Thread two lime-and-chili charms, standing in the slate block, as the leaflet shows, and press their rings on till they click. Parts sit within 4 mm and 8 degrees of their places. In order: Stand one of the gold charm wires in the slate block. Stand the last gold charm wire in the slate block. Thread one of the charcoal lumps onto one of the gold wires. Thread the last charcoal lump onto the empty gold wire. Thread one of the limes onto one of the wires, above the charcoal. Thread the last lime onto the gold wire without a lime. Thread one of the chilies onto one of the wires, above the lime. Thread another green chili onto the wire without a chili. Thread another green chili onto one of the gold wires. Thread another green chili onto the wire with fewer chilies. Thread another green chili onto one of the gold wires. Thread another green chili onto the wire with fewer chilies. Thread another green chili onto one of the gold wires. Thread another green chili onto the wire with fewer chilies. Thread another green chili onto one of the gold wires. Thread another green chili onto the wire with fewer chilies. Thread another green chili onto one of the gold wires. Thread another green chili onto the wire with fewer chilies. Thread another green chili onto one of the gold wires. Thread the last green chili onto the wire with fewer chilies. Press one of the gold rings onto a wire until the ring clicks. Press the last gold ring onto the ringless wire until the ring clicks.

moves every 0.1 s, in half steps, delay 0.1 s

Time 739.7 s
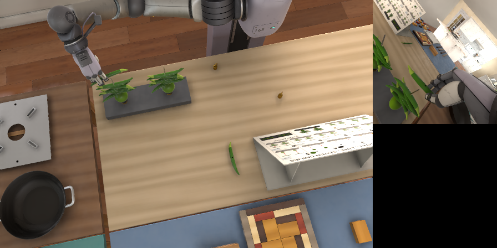C572 R428718360508600498541495409006t512529604i520548605m505548605r491535548e449718429

R502516498t502514495i498491497r500501499
R502516498
R502520498
R502528500
R502540500
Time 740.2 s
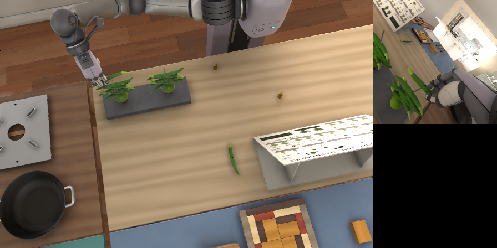C572 R428722360508600498539495408006t512529604i520547606m505548605r491536547e450719431

R502546500
R502546498
R502538498
R502524498
hold
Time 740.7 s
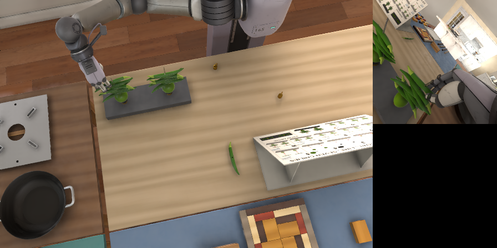C572 R428730360508600498539495408006t512529604i520547605m505548605r491536547e451721434

hold
hold
hold
R502496500t501507498i499496499m500497499
Rt500499500i500499500m500499500
Rt500499500i500501500m500501500
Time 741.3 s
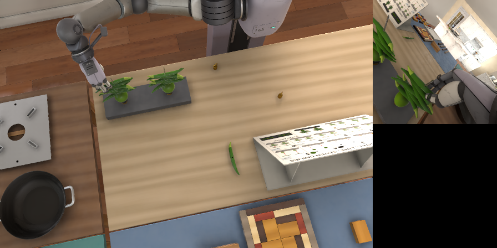C572 R427730360508600498539495408007t512528604i520548606m505548606r491536547e451722434

R502496498t500498500i500503500m500503500
Rt500497500i500504500m500504500
Rt500495500i500507500m500506500r500499502
Rt500497500i500505500r500499504
Rr500499504
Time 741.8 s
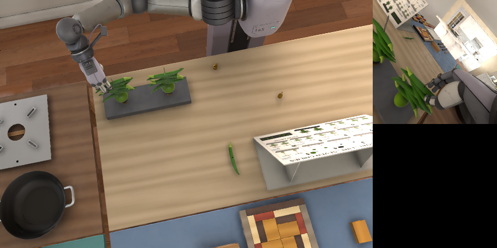C572 R427730360508600498539495408019t512523605i520555606m505555606r491535549e451721434

Rr500499505
Rm501500500r500499504
R502496498t501497500i499503500m501503500r500499504
R503480496t501493500i499507500m500508500
R506466489
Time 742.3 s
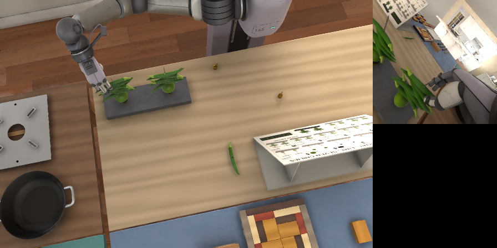C572 R427729360508600498539495408026t513520605i520559606m505559606r491534555e451721434

R518462471500496500500
R534472450500492500500t500498500
R560490426500482500500
R579508410500474500500
R595520401500462500500
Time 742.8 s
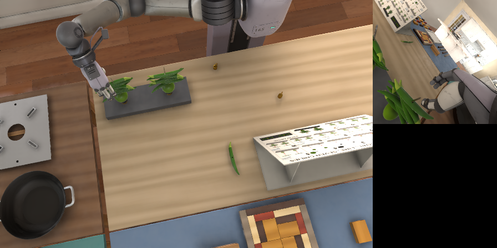C572 R436726348508600499548495413034t513516605i519562606m505563606r491534555e449718427

R606528397500454500500
R612532400500448500500
R617534405498442500500
R620536412498438500500
R624538421498436500500
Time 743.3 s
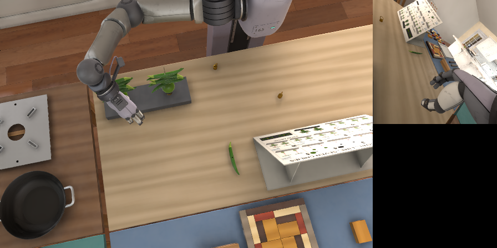C572 R456731331508600502574495433034t513516605i519562606m505563606r491534555e447713412

R630540430500434500500
R634542439500432500500
R637544448500432500500
R639546456500434498500
R640548461500436498500
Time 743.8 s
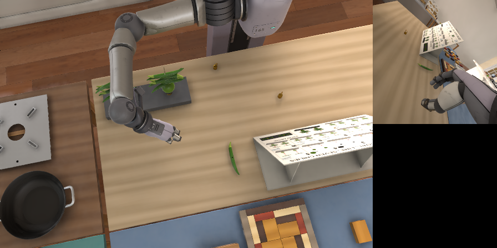C572 R482740319506600505596496473034t513516605i519562606m505563606r491534555e451706393

R640550463500438498500
R638554462500440500500
R636556462500444500500
R634560459500452500500e578504395
R632562461498458500500e585512399
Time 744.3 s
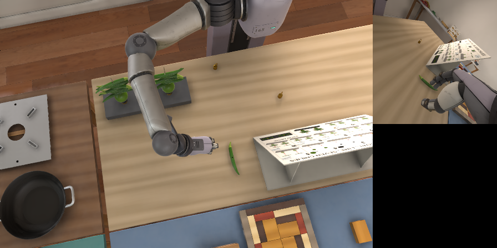C572 R511752310503600508599495516034t513516605i519562606m505563606r491534555e463703372

R628568462498470500500e585522411
R619572465498480500500
R595570472
R569564481
R539544489
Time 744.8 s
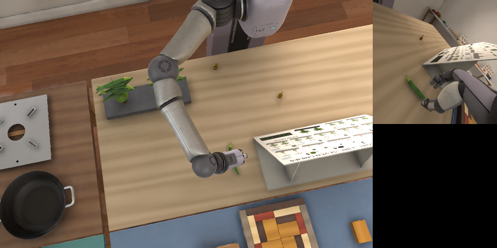C572 R530764304503600508596495527034t513516605i519562606m505563606r491534555e478707357

hold
hold
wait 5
R502498502
R501498504
hold
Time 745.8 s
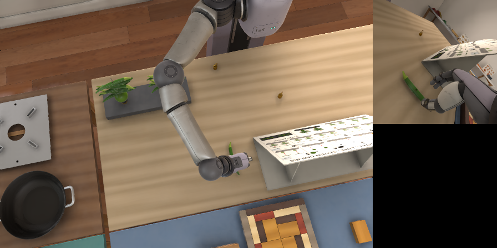C572 R532767304503600508596495527034t513516605i519562606m505563606r491534555e480708356

hold
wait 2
R500508502t500506500i500493500m500494500
R500520502500502498500
R498534502i500493500m500494500
R500540502t500505500i500493499m500494499
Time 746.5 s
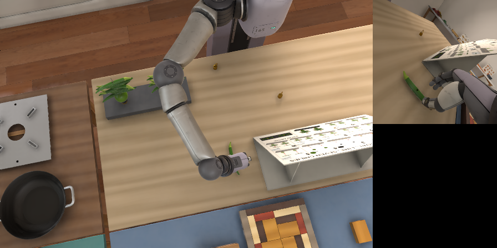C572 R532769304503600508596495527024t513520605i520556606m505558606r491534555e479709356

R500538500t500504500i500493499m500494499
R502530500t500504500i500494500m500494500
R502518500t500505500i500495500m500495500
Rt500505500i500495500m500495500
Rt500503500m500495500
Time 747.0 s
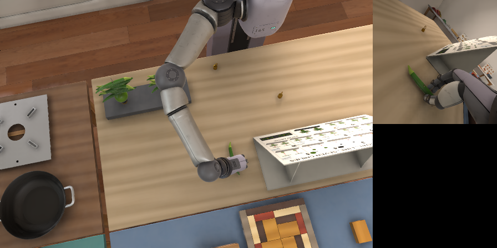C572 R532776304504600508596494526009t513526605i520548606m505549605r491534555e481712356

Rt500500499i500499500m500495500
Rt500507498i499496499m500498499
R500502502t501513496i499494497m500497497r500500498
Rt501517495i499492497m500496497
Rm500495497r500500497
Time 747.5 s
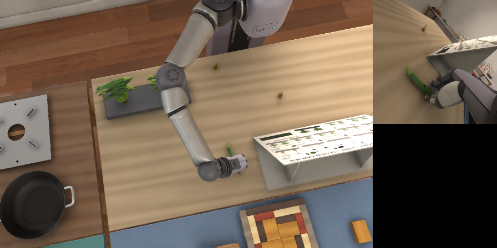C572 R532776304504600508596494526007t513527604i520546606m505547605r491534554e481712356

hold
Rr500500498
R502498502t502515495r500500498
R502480502
R500456502502504500500i497492497m499494497r500500498
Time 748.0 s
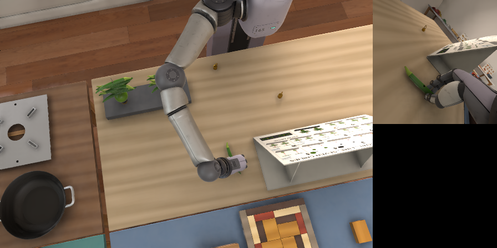C572 R532775304504600508596494526006t513528604i521546606m505548605r491534551e480712356

R494422499500518500500
R487396495500538500500r500501498e455458530
R477384493500556500500e440454547
R469380494500570500500e434458556
R462384495500578500500r500501499
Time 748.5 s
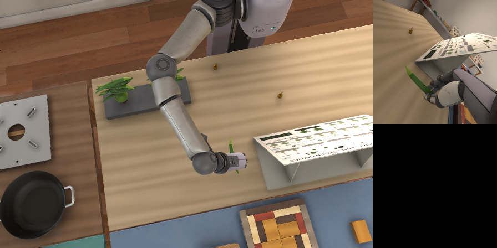C572 R528757302505600507600495501006t513528604i519546606m505547605r491535548e472704362

R462386498500580500500
R462384505500578500500
R467384510500574498500
R475396515500560498500
R483416515500544498500
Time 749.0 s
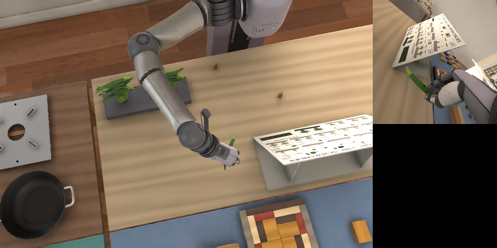C572 R521735303508600504588495452006t513528604i519546606m505547605r491536548e461697375

R489446512
R495472505500512500500
hold
R502496502
hold
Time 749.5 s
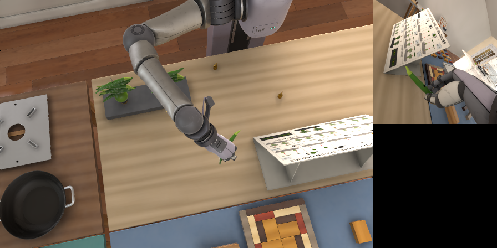C572 R520728304509600503582494443006t513528604i519546606m505547605r491536548e459696378

hold
B499500500
B494500500
B483500500
B470500500
B459500500
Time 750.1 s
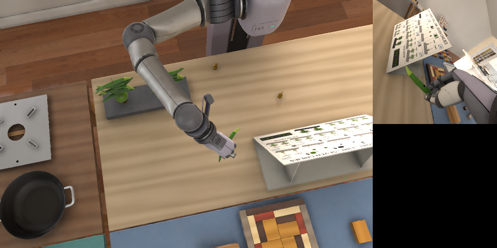C572 R519729310508600503582495443006t513528604i519546606m505547605r491536548e458696385

R500494508 B449500500
B441500501
B436500501
B434500500
B434500500
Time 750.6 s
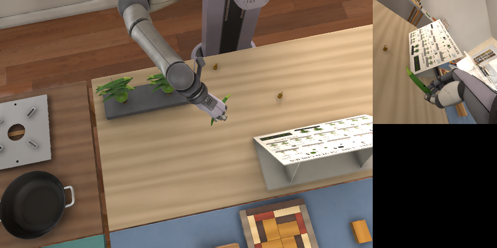C572 R513728341509600503582494443006t513528604i519546606m505547605r491536548e452696415

B436499500
B441499500
B448500500
B458500500
B468500500
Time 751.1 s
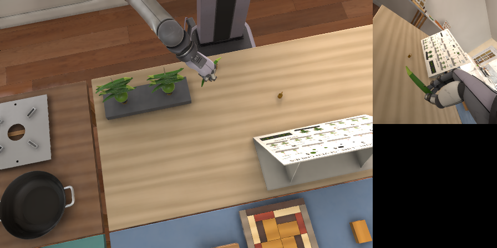C572 R507728371509600502582494443006t513528604i519546606m505547605r491536548e447696444

Rt502514495i499491496m500495498r500501499 B480500500
hold
hold
hold
hold
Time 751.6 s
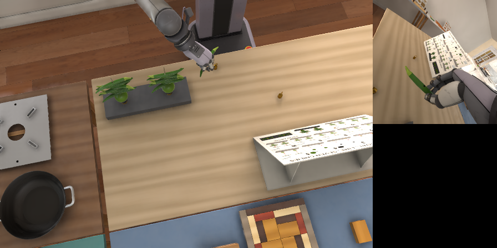C572 R507729374508600503582495443006t513528604i521546605m505548605r491537547e446696448

hold
hold
hold
R500498500
R484492499500504500500
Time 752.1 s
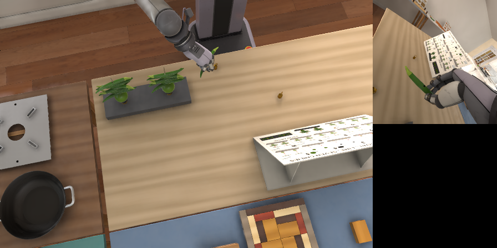C572 R507728375509600503582495443006t513528604i521546605m505548605r491537547e446696448

R464482495500508500500
R437470489500522500500
R415460485500534500500
R395452483500548500500
R385450481500556502500
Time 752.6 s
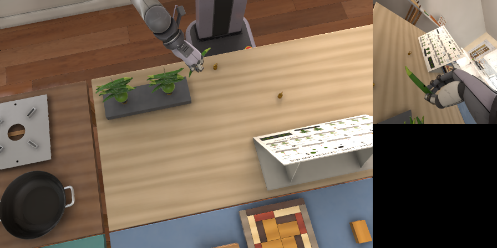C572 R494723372509600501572494431006t513528604i521546605m505548605r491537547e443696453

R382452481500556502500t503514495
R387456482500550502500
R403466485500536500500
R423476489
R451484492
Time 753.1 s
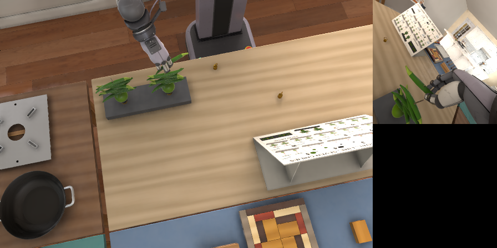C572 R473715369509600499548494412006t513528604i521546605m505548605r491537547e441697457

hold
hold
hold
hold
hold
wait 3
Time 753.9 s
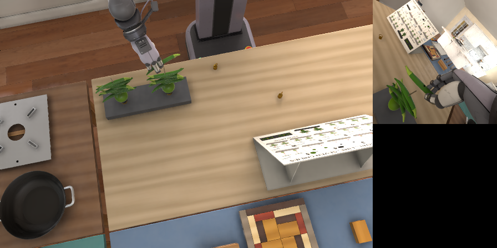C572 R470714368509600499547495412006t513528604i521546605m505548605r491537547e441696457

hold
hold
R502500500
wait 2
R502504500498508502500
R502506500498514502500
R500510502498520502500
R499512504498520502500
R500514502500518502500
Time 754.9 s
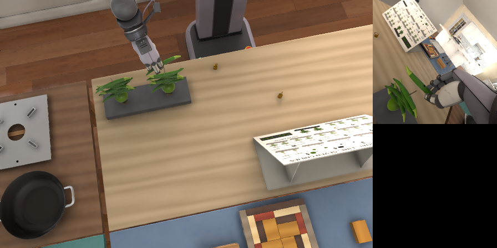C572 R469716368508600497539494408006t513528604i521546605m505548605r491537547e440698458

R500514502500514502500
R502514502t504514495i497490496
R502514502
R502514500500502500500
R502516500
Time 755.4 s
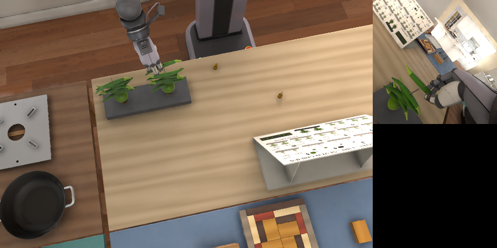C572 R469719368507600496533494406006t514528604i520546605m505547605r491537547e440699460

R502522500
R502528500
R502538502
R502546500t502514496
R502546500
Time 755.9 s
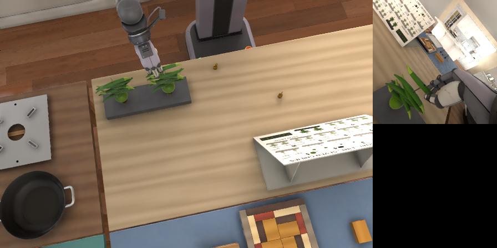C572 R469724368507600496533494406006t514528604i520546605m505547605r491537547e439701461

R502538500
R502524502
hold
hold
R502500500
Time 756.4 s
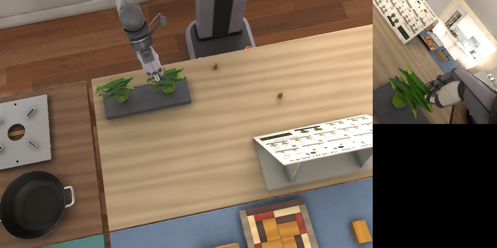C572 R469730368507600496533494406006t514528605i520546605m505547605r491537547e438703461

hold
hold
R502496500t501511496i498493497m500497498
Rt500504499i499498499m500499499
Rt500499500i500501500m500501500
R502496500t500498500i500502500m500502500
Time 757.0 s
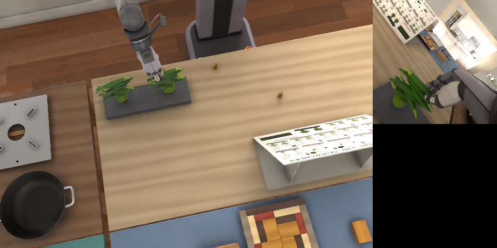C572 R469730368507600496533494406008t513527605i520547606m505548605r491537547e438702461

Rt501497500i500503500m500503500
Rt501496500i500504500m500504500
Rt500496500i500507500m500505500r500499504
Rt499499500
Rm500503501r500499504
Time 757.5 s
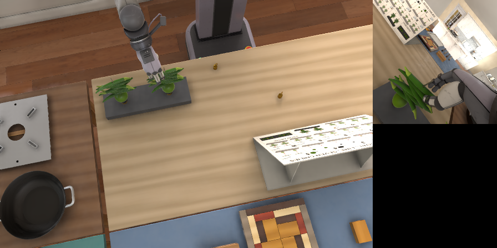C572 R469730368507600496533494406020t513522605i520555605m505554605r491536550e438702461

Ri500501500r500499504
R502496502t500497500i500504500m500504500r500499504
R502478502t500493500i500507500m500508500r500499503
R504458503r500499502
R519446508m500504500
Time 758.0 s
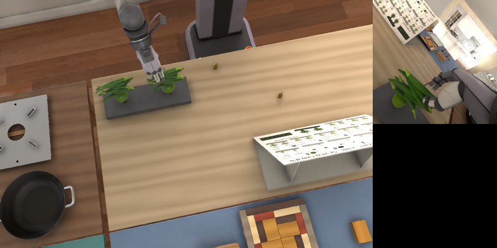C572 R469726368507600496533494406032t513517605i520562605m505562605r491534555e439702461

R539446518500498502500
R571458534502494502500
R599470548502492502500
R617488560501488504500
R624506565501486504500
